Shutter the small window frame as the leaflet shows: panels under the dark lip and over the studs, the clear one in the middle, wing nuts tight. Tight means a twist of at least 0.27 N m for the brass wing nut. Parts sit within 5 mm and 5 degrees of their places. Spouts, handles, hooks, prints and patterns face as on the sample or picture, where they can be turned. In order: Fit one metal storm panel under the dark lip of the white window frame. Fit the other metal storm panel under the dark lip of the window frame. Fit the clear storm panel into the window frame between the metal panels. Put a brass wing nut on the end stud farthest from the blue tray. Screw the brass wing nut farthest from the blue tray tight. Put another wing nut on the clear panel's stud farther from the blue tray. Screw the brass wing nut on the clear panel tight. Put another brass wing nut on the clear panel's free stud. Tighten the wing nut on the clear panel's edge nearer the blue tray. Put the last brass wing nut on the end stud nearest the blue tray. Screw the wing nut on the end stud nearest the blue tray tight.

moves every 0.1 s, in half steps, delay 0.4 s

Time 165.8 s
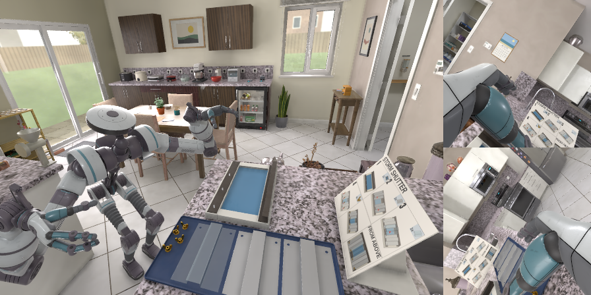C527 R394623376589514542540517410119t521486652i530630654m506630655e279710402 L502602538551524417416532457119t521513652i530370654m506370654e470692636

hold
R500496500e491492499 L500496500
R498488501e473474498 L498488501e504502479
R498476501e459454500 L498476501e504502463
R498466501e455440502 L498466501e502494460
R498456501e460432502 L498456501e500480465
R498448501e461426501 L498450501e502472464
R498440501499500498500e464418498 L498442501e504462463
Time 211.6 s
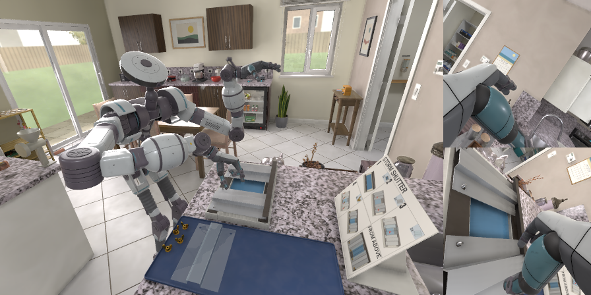C527 R506655458524586456588499547047t521512653i521603655m509555593e376593404 L563546559555524420418532454119t521514652i530370654m506370654e522654619

R457500399498538501500e449502496
R457502399498538501500e456502499
R457504399498536501500e456502499
R458506401500534500500e460502501
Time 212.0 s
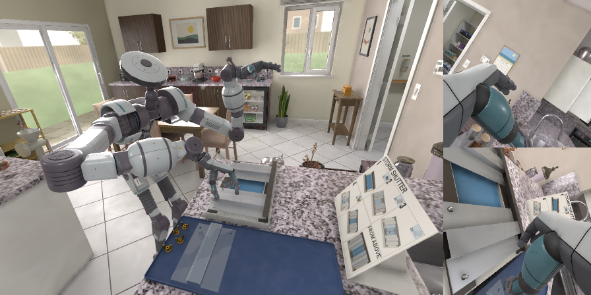C527 R497655437513587452597499524047t521512653i521603655m509555593e363593403 L563546559555524420418532454119t521514652i530370654m506370654e522654619

R459514405501534502500
R464520411498532501500
R467532422498528501500
R474544437498522501500
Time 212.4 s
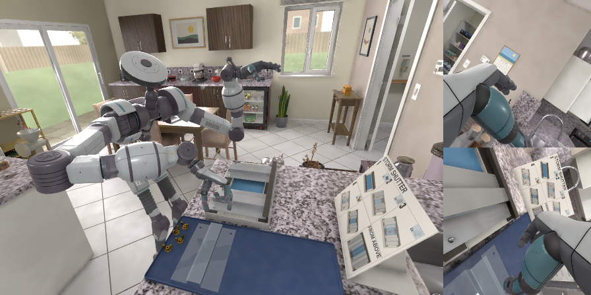C527 R487655417499587450600500498047t521512653i521603655m509555593e354594403 L563546560555524420418532454119t521514652i530370654m506370654e522654619

R483554455500516500500e496514501
R490558477e503512500
R495546491497504500500
R499532498
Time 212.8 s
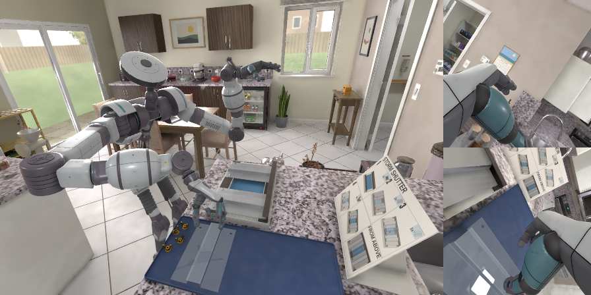C527 R479660399488587452597500477047t521512653i521603655m509555593e350597403 L563546559555524420418532454119t521514652i530370654m506370654e522654619

R501512502
hold
hold
hold
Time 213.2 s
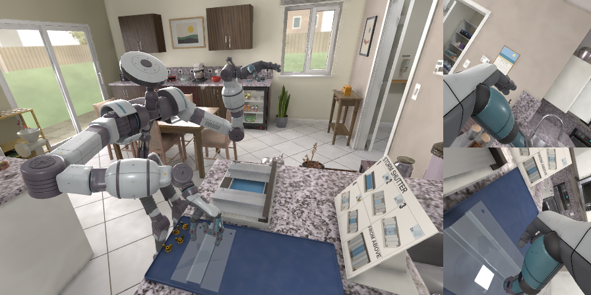C527 R477671394485587452596500471047t521512653i521603655m509555593e350599403 L563546559555524420418532453119t521514652i530370654m506370654e522654619

R502510499t500504500i500496500
R502520499502498499500
R502530499t501515499i501486499m500500498
R500532497t500502500i500498500m500500501
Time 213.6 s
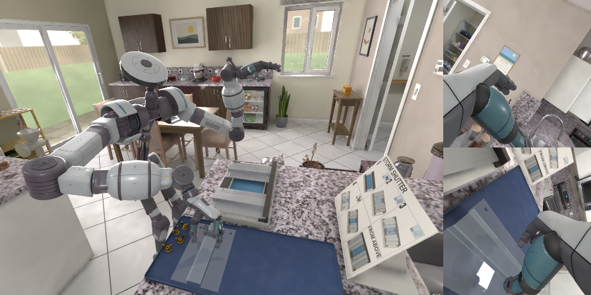C527 R477672395485586452596500471047t521512653i521603655m509555593e350600403 L563546559555524420418532453119t521514652i530370654m506370654e522654619

R500532500t500506500i500494500m500499500
R500526500t500496500i500505500m500500501
R500514500t500497500
R500506500i500504500
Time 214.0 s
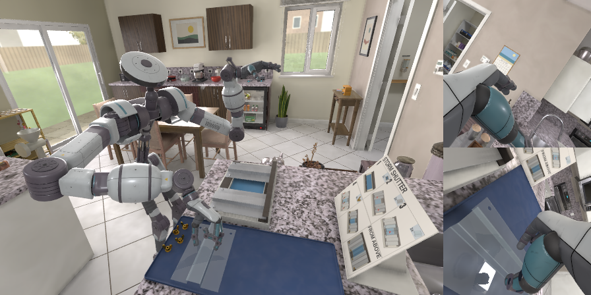C527 R478677394486587452596500472032t522522653i522594654m509555592e351602403 L563546559555524420418532453119t521514652i530370654m506370654e522654619

hold
hold
Rt500504500i500497500
Rt500506500i500495500
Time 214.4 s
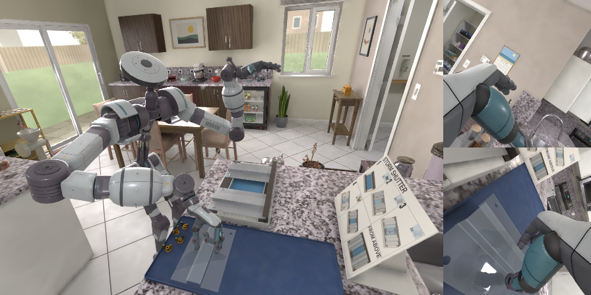C527 R478680394486587452596500472038t521518653i522598654m509554593e351603403 L563546559555524420418532453119t521514652i530370654m506370654e522654619

hold
Rt500504500i500496500
Rt500498500i500496500
Rt500503500i500496500
Rt501518497i502483497m500500497
Rt503531493i504472493m500499496
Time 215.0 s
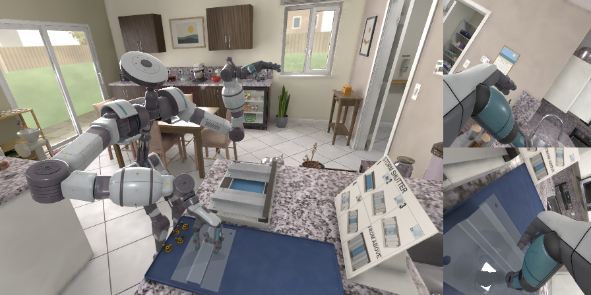C527 R478680394486587452596500472030t521523653i522594654m509554593e351603403 L563546559555524420418532453119t521514652i530370654m506370654e522654619

R500492500t503534491i505469491m500500496
R500478500t503535490i505466490m500500496
R500454500t503535490m500500496
R501430502m500500496e494468499
R504410512500494500500m500500496
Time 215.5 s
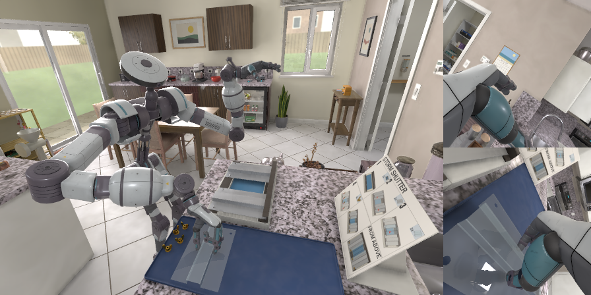C527 R478680394486587452596500472027t521525653i522591654m509554590e351603403 L563546559555524420418532453119t521514652i530370654m506370654e522654619

R512398531500486500500
R519408554501476502500m500500496
R528430572503468500500
R532456584503462500500e510480500
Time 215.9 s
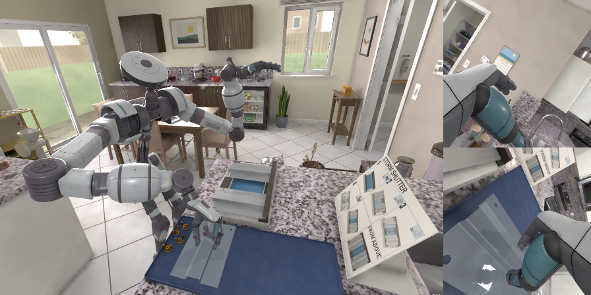C527 R478670395487587452596499472026t521526653i522591654m509554584e349598403 L563546559555524420418532453119t521514652i530370654m506370654e522654619

R533476585503460500500m500501498e512484499
R533486585503460500500e520488500
R532498587506458501500e523496500
R535498587506458501500e524496499
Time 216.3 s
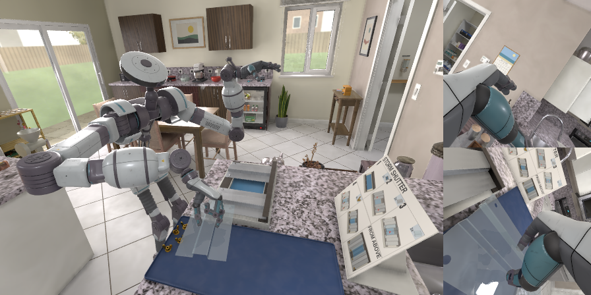C527 R482653406495587451600500490026t521526653i522591654m509554580e350594403 L563546559555524420418532453119t521514652i530370654m506370654e522654619

R533502585506460501500e533498500
R533500585503460500500e536496500
R535500584503458500500e538494501
R535502584504458502500e544494501
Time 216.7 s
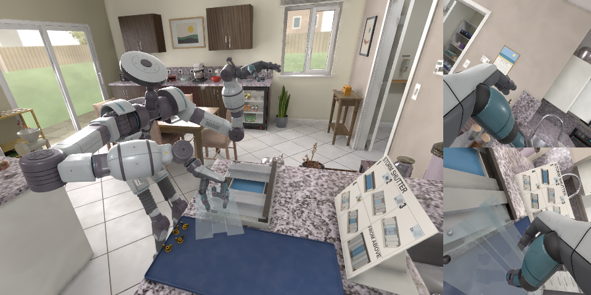C527 R490650424509588454598500519027t521526653i522591654m509555578e354592403 L563546559555524420418532453119t521514652i530370654m506370654e522654619

R533502585504460502500e547496502
R535500584504460502500e554494504
R535500584504460502500e554494504
R535500584504460502500e558496506
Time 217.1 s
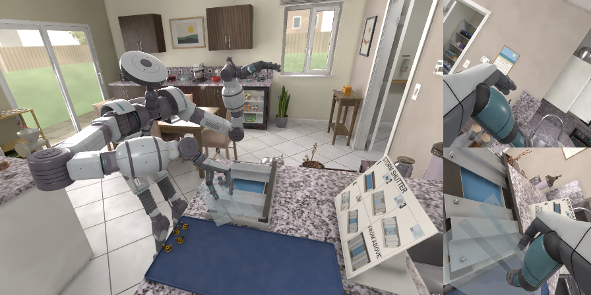C527 R497650441521589459589500546027t521526653i522591654m509555578e362591403 L563546559555524420418532453119t521514652i530370654m506370654e522654619

R535498584503460500500e563496509
R534504583504460502500e567500511
R534506580504460502500e569506514
R533512578502462503500e571512516
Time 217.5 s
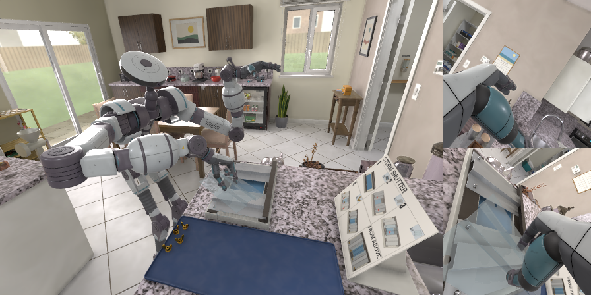C527 R505651459530590468572500569027t521526653i522591654m509555578e374590404 L563546559555524420418532453119t521514652i530370654m506370654e522654619

R532518574501464502500e569518517
R528536565501468502500e561528516
R521548550501476502500e549534515
R515552532501484502500e530534509
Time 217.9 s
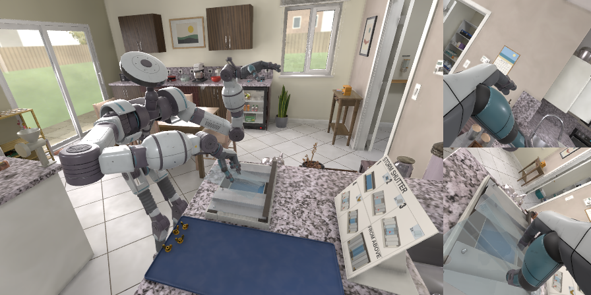C527 R512651476536591479550500587027t521526653i522591654m509555578e388590406 L563546559555524420418532453119t521514652i530370654m506370654e522654619

R504548515e514528505
R501528502e500514500
R497514500
hold
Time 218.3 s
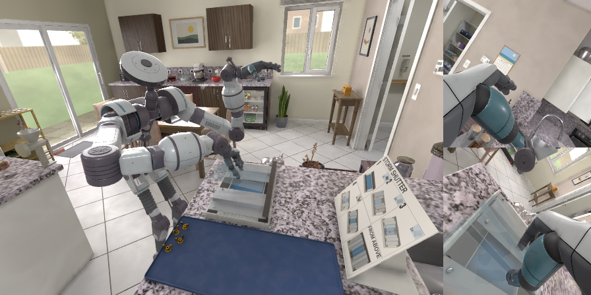C527 R517659489538592487532500595027t521526653i522591654m509555578e398596409 L563546560555524420418532453119t521514652i530370654m506370654e522654619

hold
hold
R503508498500500497500
R508516497501500494500
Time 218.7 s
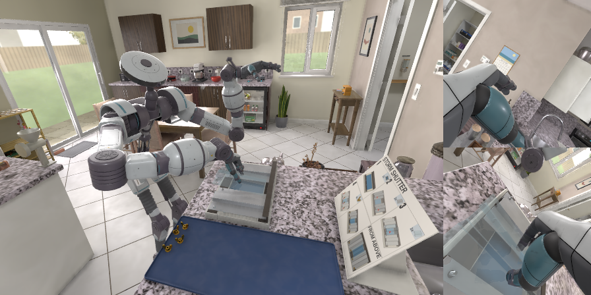C527 R518665490538592488530500595027t521526653i522591654m509555578e399598410 L563546559555524420418532453119t521514652i530370654m506370654e522654619

R512518496
R518510494499500496500
R519506492
R518504494
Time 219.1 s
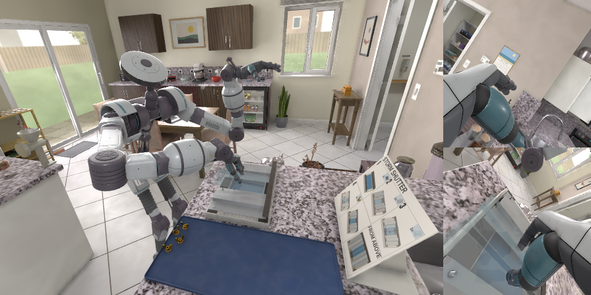C527 R518667490540591489530499595027t521526653i522591654m509555578e399600410 L563546559555524420418532453119t521514652i530370654m506370654e522654619

R519502495500500497500
R516500495
R509500495499500498500
R503498498
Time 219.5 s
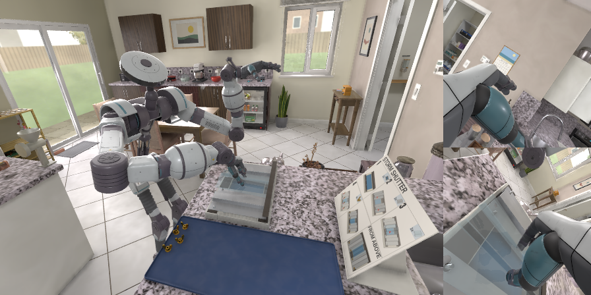C527 R522668488541590488530499595027t521526653i522591654m509555578e400602410 L563546559555524420418532453119t521514652i530370654m506370654e522654619

hold
hold
R500502500499500498500
R500506500499500496500
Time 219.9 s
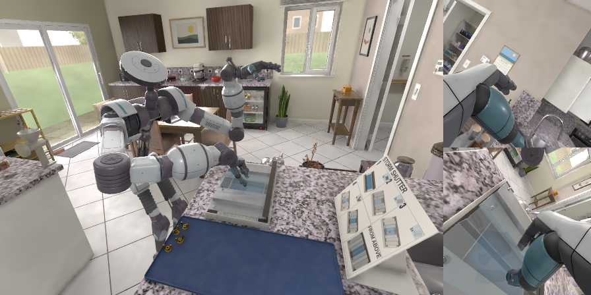C527 R524669487543590488530499595027t521526653i522591654m509555578e401602411 L563546559555524420418532453119t521514652i530370654m506370654e522654619

R498506501e496498498
R498506501499500496500
R498504501499500496500
R496510501499500496500
R497508500499500496500
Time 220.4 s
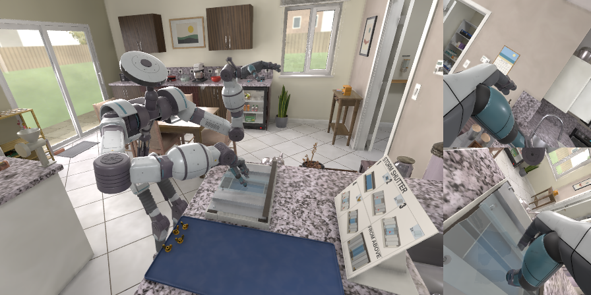C527 R524669487544589488530499595027t521526653i522591654m509555578e401603411 L563546559555524420418532453119t521514652i530370654m506370654e522654619

R498508501498500494500
hold
R498502501
hold
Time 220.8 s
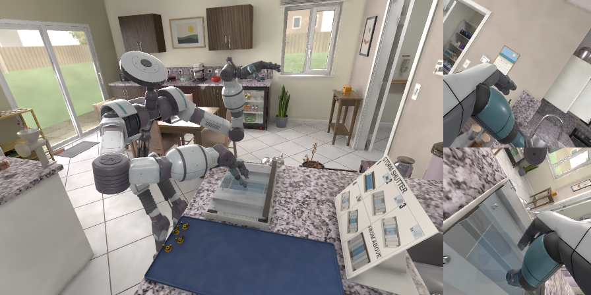C527 R524671488547588487530498595027t521526653i522591654m509555578e400603410 L563546559555524420418532453119t521514652i530370654m506370654e522654619

hold
Rt502526494i504474494
R500500500t500509499i501491499
R500498500t500499500i500501500
